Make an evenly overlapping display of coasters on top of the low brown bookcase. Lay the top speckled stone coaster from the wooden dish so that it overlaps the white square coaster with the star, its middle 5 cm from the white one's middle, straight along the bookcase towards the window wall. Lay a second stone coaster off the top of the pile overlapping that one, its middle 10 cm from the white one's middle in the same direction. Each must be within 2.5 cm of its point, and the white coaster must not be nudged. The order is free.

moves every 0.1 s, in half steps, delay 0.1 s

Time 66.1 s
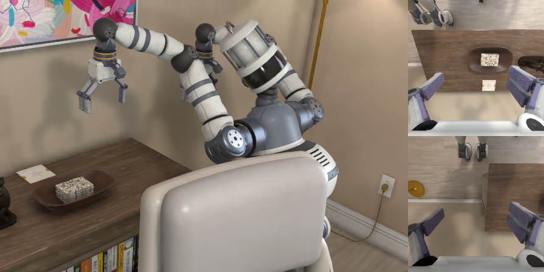C525 R512664688500600500432500427120e568622723 L441650612500600500432500427120e498616641

hold
L496510498
L488528497
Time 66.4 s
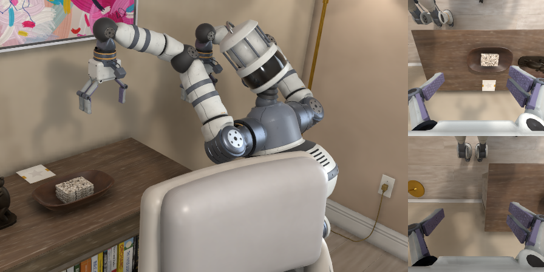C525 R512664688500600500432500427120e568622723 L441650612500600500432500427120e498616641

L476556494502500502500
L467582491505500507500
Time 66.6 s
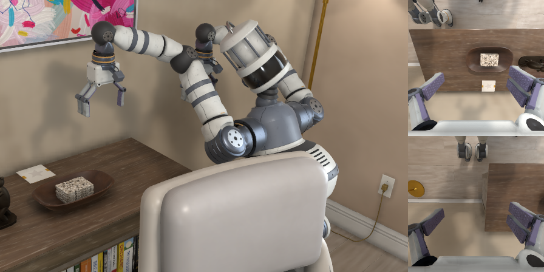C525 R512664688500600500432500427120e568622723 L440654612500600500432500427120e497617641

L461598486507500511500e477528514
L457604486507500511500e471534511
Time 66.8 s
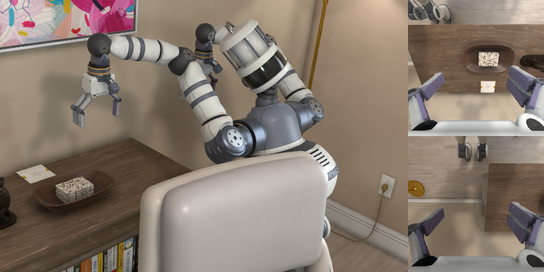C525 R512664688500600500432500427120e568622723 L436663610497600503432500427120e495619642

L455606486505500511500e467534505
L455608486505500513500e468534501
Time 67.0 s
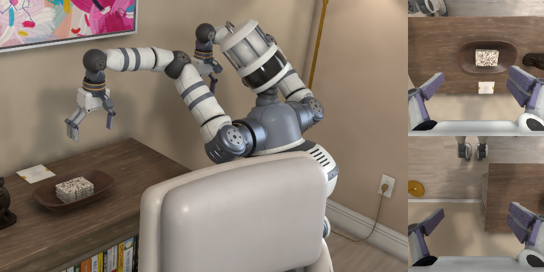C525 R512664688500600500432500427120e568621723 L432674609494600505431500427120e492622643

L459606486507500513500e468532497
L461608486507500513500e463536492
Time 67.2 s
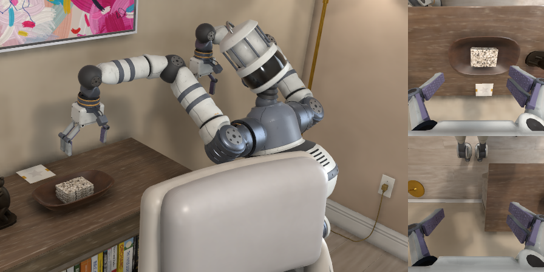C525 R512664688500600500432500427120e568622723 L427685608491599507431499427120e488626643

L465602489507500513500e469534493
L475594492507500513500e472532493
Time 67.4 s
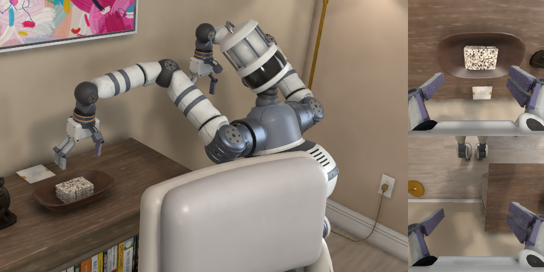C525 R512664688500600500432500427120e568621723 L423696606487599510431499427120e484629642

L484572497505500511500
L492550497
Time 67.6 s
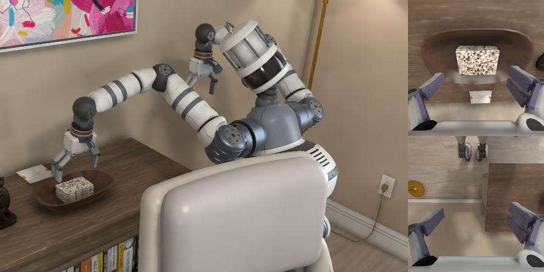C525 R512664688500600500432500427120e568622723 L421706606484598513431498427120e481633641

L496528500
hold
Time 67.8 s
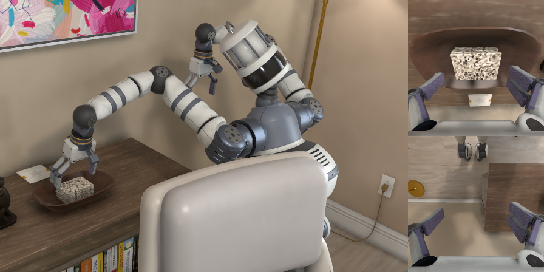C525 R512664688500600500432500427120e568622723 L420710606482597513431497427120e480635640

L500502500
hold
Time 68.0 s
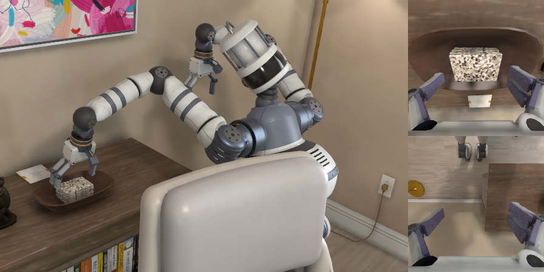C525 R512664688500600500432500427120e568622723 L420711606482597513431497427120e479635640

hold
L500508500500498500470
L498514500
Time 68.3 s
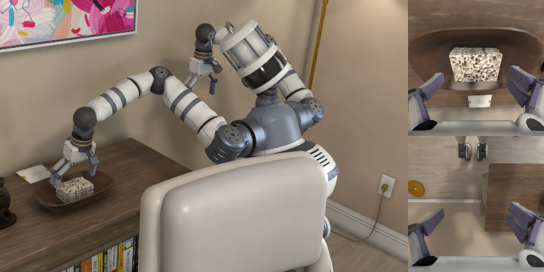C525 R512664688500600500432500427120e568622723 L420711606482597513431497427120e479635640

L498512498
hold
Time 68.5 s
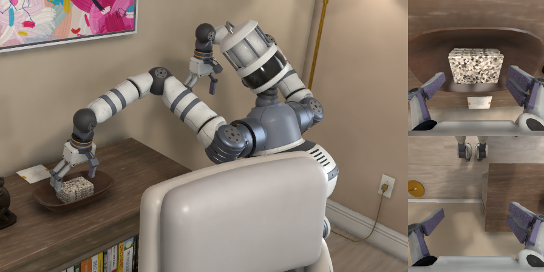C525 R512664688500600500432500427120e568622723 L420712606482597513432497427110e479636640

L500500500
hold
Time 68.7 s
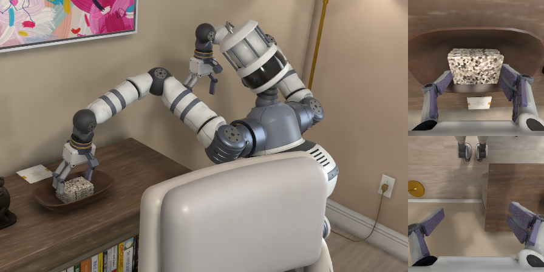C525 R512664688500600500432500427120e568622723 L420713605482597513432497427095e479636640

hold
L495484506500500500494
L489468515
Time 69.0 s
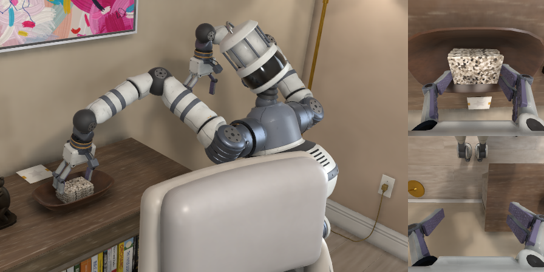C525 R512664688500600500432500427120e568622723 L420712605482597513432497427094e479636640

L470460541498500502500
L449464568e506514521
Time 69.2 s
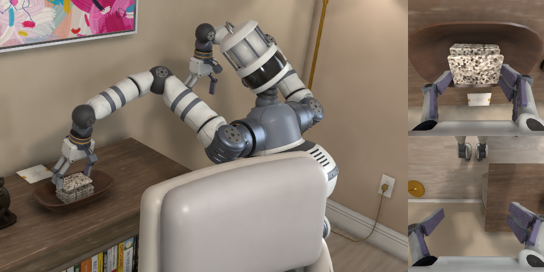C525 R512664688500600500432500427120e568622723 L418708607482597513432497427094e480635641

L436478584498500504500e498528522
L431494588498500504500e491534513
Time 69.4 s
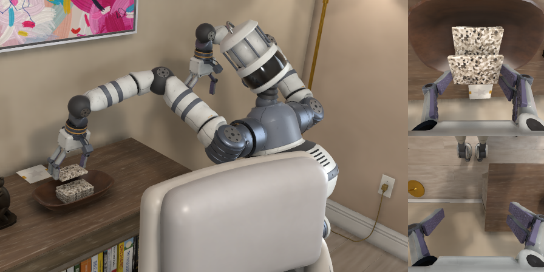C525 R512664688500600500432500427120e568622723 L412705616481598511432496427094e480636643

L431504590498502504500e485538505
L431510592497502506500e476544498
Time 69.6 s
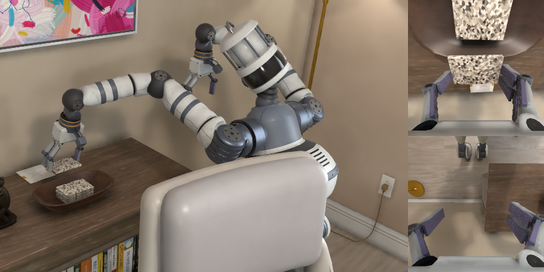C525 R512664688500600500432500427120e568621723 L405705625481598510432494427094e479640644

L429522592e469554487
L434536586499500506500
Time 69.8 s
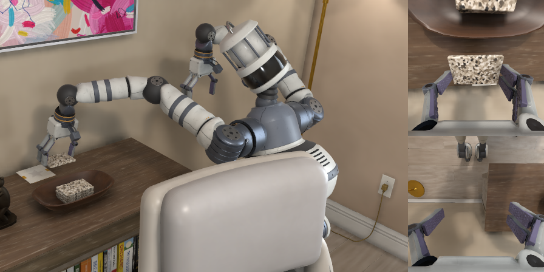C525 R512664688500600500432500427120e568622723 L398706634480598508432492427094e477645644

L448554565499500506500
L464560545
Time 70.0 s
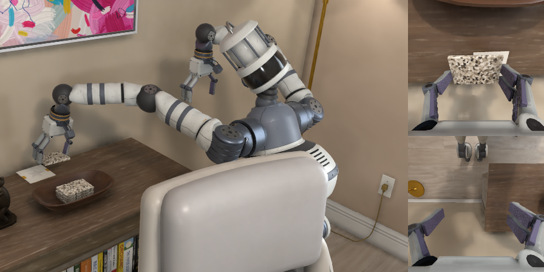C525 R512664688500600500432500427120e568622723 L392710643479597507432490427094e473651641

L480554522502500504500
L489538509
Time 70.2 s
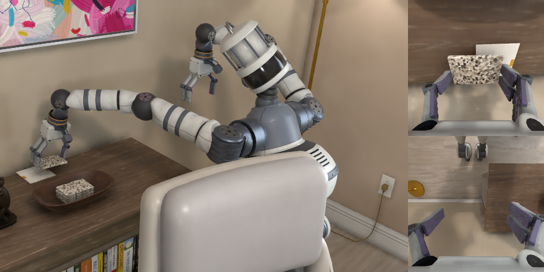C525 R512664688500600500432500427120e568622723 L389717647478597507432489427094e470657639

L496520502
L500506500
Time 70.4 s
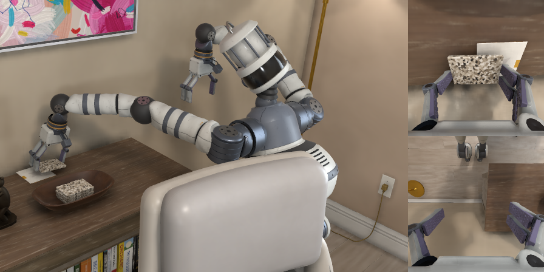C525 R512664688500600500432500427120e568622723 L388720647477597507432489427094e469660638

hold
L500498500
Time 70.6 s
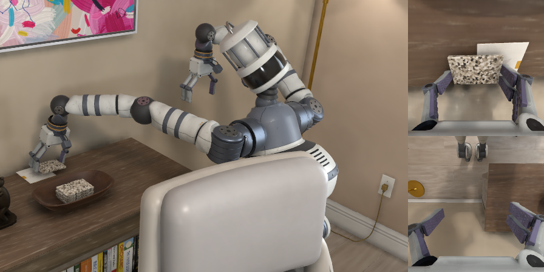C525 R512664688500600500432500427120e568622723 L389721647477597507432489427094e469661638

hold
L500502498
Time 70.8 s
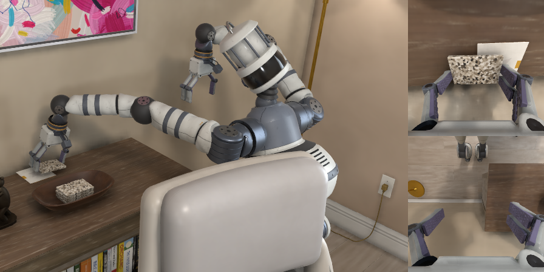C525 R512664688500600500432500427120e568622723 L388721647477597507432489427094e469660638

L504506496
L504508496
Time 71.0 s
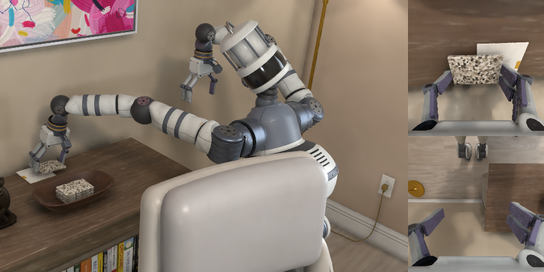C525 R512664688500600500432500427120e568622723 L389721647477597507432489427094e469661638

L502506498
L500504500
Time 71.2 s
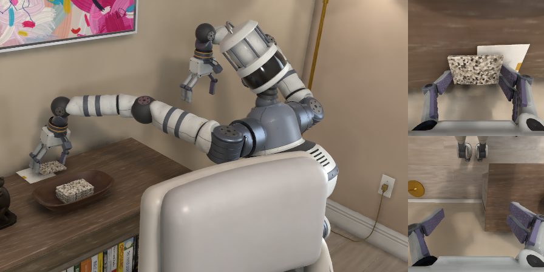C525 R512664688500600500432500427120e568622723 L389722647477597507432489427094e470660639

L500502500
hold
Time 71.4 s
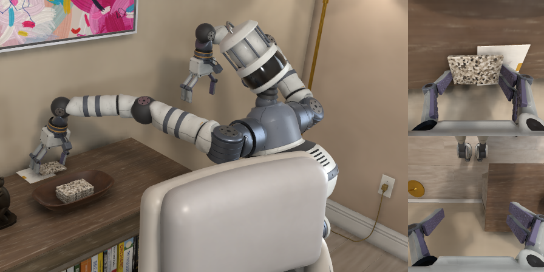C525 R512664688500600500432500427120e568622723 L389722647477597507432489427094e470661639

hold
L500502500500502502525
hold
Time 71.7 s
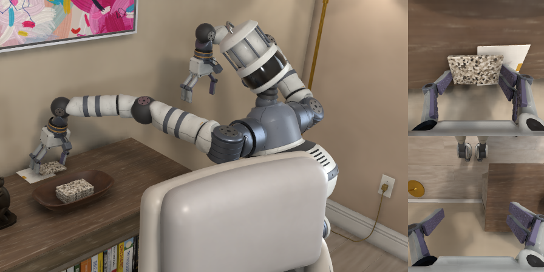C525 R512664688500600500432500427120e568622723 L389722647477597508432490427094e470661639

L500502500498500500500
hold
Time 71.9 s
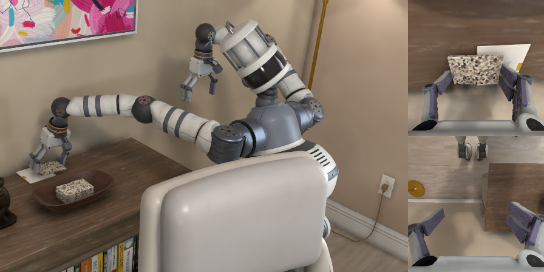C525 R512664688500600500432500427120e568622723 L389722647476597508432489428094e470660639

hold
hold
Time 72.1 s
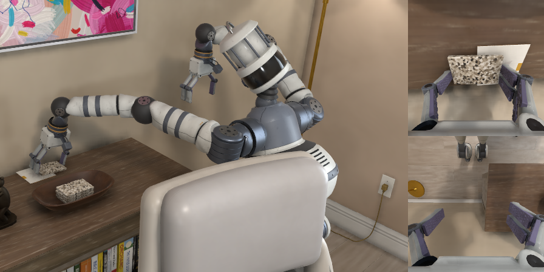C525 R512664688500600500432500427120e568622723 L389722647477597507432489427100e470661639

hold
hold
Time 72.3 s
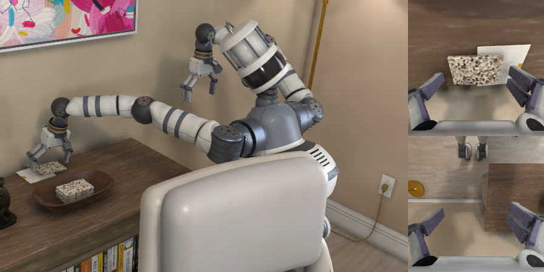C525 R512664688500600500432500427120e568622723 L389722647477597507432489427120e470661639

hold
hold
L502482498
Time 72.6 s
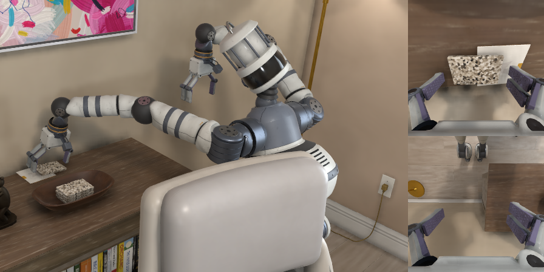C525 R512664688500600500432500427120e568622723 L389722647476597507432489427120e470661639

L507460493
L520438476500500496500
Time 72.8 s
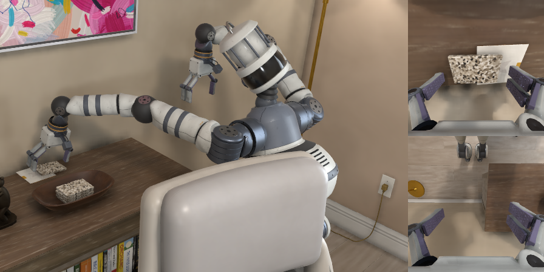C525 R512664688500600500432500427120e568622723 L389720646476597507432489428120e470660639

L534428455499500492500e519448512
L551438430499500490500e527446517
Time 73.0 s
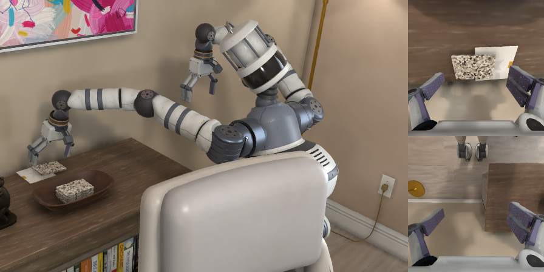C525 R512664688500600500432500427120e568622723 L392713643478597507432490427120e471655640

L564460416497498488500
L571480410497498488500
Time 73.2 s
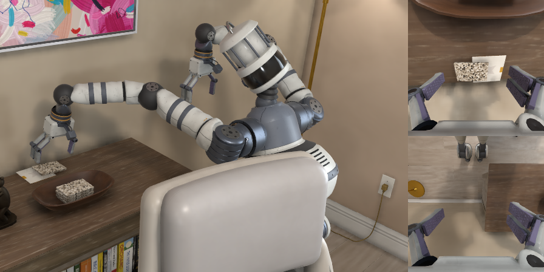C525 R512664688500600500432500427120e568622723 L397707636481598507432492427120e474650642

L571494408497498488500
L573502404497500488500e510472497
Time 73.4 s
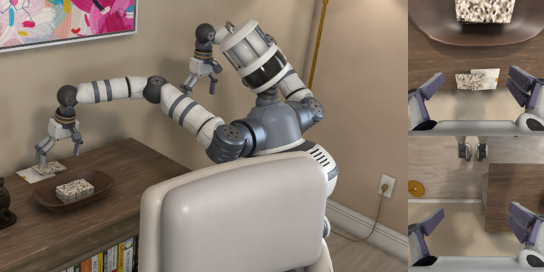C525 R512664688500600500432500427120e568622723 L404706626484598507432494427120e477644644

L571508408495500485500e505484494
L564520418495498485500e497496492
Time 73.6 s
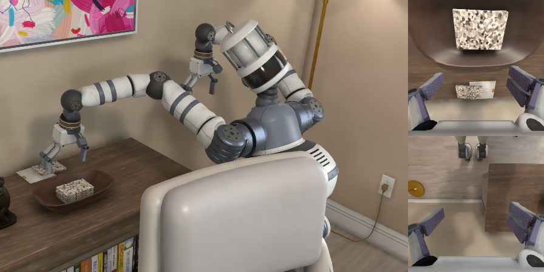C525 R512664688500600500432500427120e568622723 L412706617487599506432496427120e478641643

L550532434495498487500
L532538459
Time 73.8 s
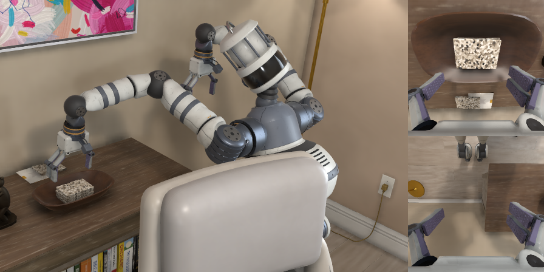C525 R512664688500600500432500427120e568622723 L418708609492600505432498427120e478639643

L514532479498500496500
L505518492
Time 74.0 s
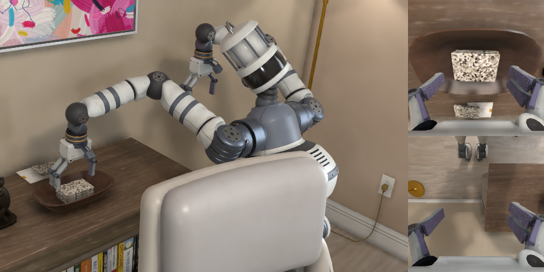C525 R512664688500600500432500427120e568622723 L420712605493600504432499427120e478640642

hold
hold
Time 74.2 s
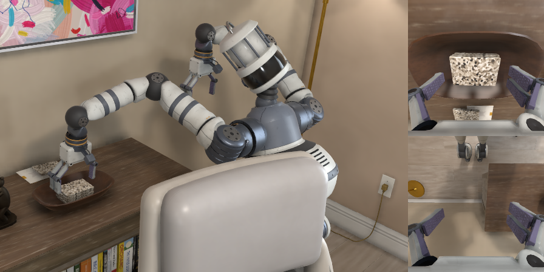C525 R512664688500600500432500427120e568622723 L420714605494600504432499427120e477641641

L500500500
hold
L500504500500502500471
L502508502500506500500
